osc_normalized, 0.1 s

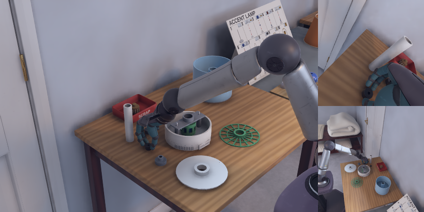R 598 206 24, 0 0 -100, 100 0 0, 24, tips 15 28 124, 23 67 125, 6 66 125, -10 41 65, -22 39 59. Base. Camera -273 967 867, 63 -59 -52, -69 -72 -2

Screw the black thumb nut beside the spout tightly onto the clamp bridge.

[-0.003, 0.005, -0.005, 0.000, 0.000, 0.000, 0.65, 0.000, 0.000, 0.000, 0.000, 0.000, 0.000, 0.000, -0.007, -0.001, 0.000, 0.000, 0.000, 0.000, 0.000, 0.000, 0.000, 0.000, 0.000]
